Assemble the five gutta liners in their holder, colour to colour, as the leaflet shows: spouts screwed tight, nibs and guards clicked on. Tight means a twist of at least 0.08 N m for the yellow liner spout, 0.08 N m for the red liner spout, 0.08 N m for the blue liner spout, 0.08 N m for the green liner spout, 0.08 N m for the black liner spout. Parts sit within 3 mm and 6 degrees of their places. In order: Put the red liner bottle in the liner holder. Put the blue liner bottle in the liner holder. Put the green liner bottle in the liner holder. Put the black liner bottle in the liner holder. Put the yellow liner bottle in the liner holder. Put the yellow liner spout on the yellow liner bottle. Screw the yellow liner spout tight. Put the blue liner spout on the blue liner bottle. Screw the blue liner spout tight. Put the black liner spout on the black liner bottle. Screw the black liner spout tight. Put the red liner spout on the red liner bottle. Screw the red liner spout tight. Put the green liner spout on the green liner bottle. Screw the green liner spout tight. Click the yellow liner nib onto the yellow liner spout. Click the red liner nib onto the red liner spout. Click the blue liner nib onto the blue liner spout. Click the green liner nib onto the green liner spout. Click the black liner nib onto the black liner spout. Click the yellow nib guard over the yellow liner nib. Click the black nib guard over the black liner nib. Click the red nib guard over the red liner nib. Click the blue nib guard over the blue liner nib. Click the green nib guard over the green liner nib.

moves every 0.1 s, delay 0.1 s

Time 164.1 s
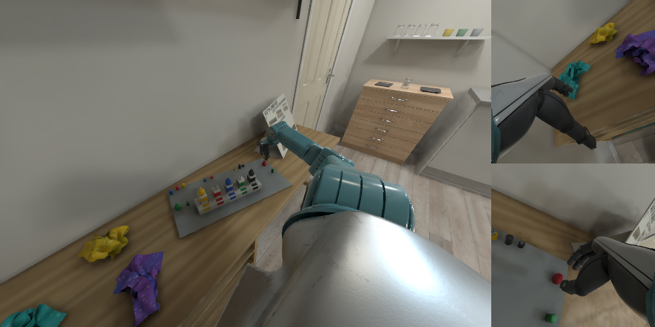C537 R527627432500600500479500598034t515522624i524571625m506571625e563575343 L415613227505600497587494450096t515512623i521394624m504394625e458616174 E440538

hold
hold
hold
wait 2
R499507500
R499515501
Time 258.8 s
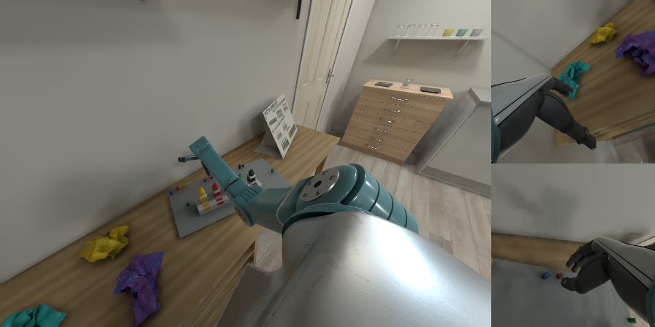C537 R458630403501600499497501600023t515528624i524566625m506565625e507597326 L415614227505600497587494450096t515512623i521394624m504394625e458616174 E440538

hold
R500501500
hold
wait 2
R500507500
R500514501
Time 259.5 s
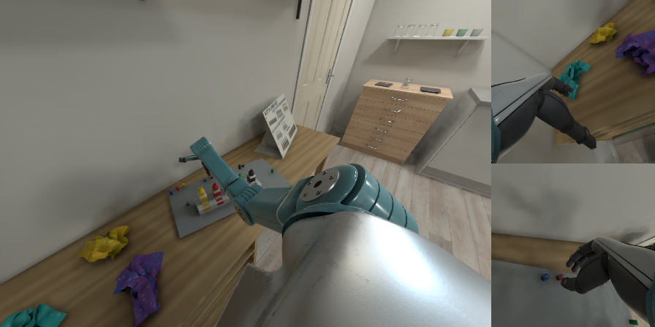C537 R458630404501600500497500600023t515528624i524566625m506565625e507596327 L415614227505600497587494450096t515512623i521394624m504394625e458616174 E440538

R500519501
R500519500t500503500i500498500m500498500
R500516500t500505500i500496500m500496500
R500511500i500496500m500496500
R500506500t500504500i500496500m500495500
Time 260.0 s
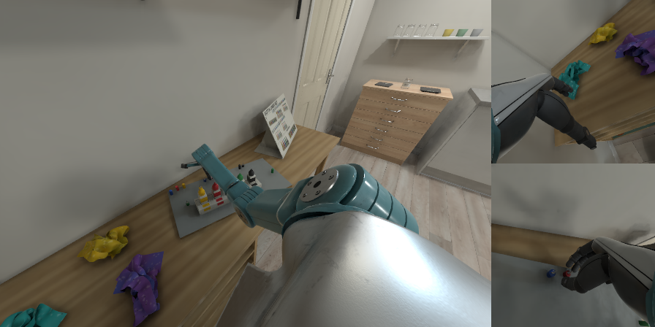C537 R458639404501600500497500600019t515530624i524564625m506564625e507597326 L415614227505600497587494450096t515512623i521394624m504394625e458616174 E440538

Rt500504500i500496500m500495500
Rt500504500i500496500m500495500
Rt500504500i500496500
Rt500503499i500499500m500499499
Rt500506498i499499499m500498498
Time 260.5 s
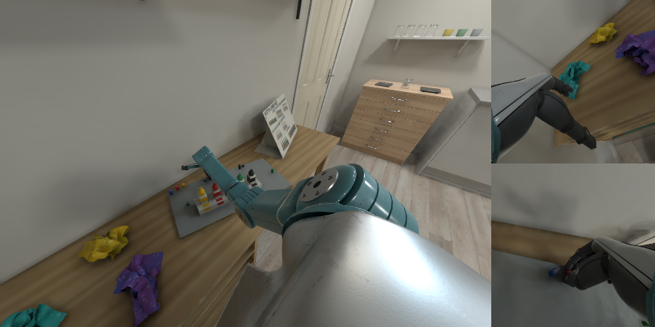C537 R458640404501600500497500600008t516535625i524558625m506558626e507598326 L415614227505600497587494450096t515512623i521394624m504394625e458616174 E440538

Rt500505498
R500497499t500506498i499498499m500497499
R501490498i500497499
R503482492t500506498i500496499m500496499
R506476484500501500500m500495498
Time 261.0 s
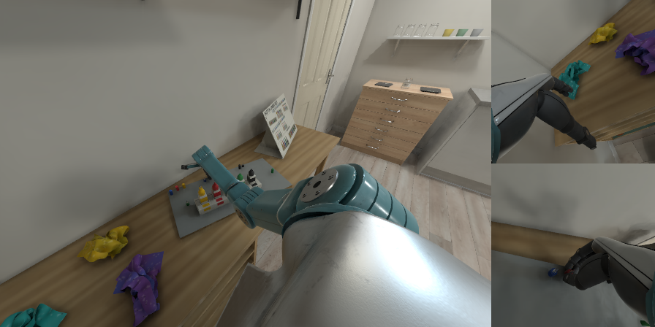C537 R458639404501600500497500600007t516536624i523558625m506558625e508598325 L415614227505600497587494450096t515512623i521394624m504394625e458616174 E440538

R508472476t500507498
R510470470t500508497i499496499m499495498
R512470466t500510497m499495498
R512470464499501500500m499494498
R512470464t500510497i499495499
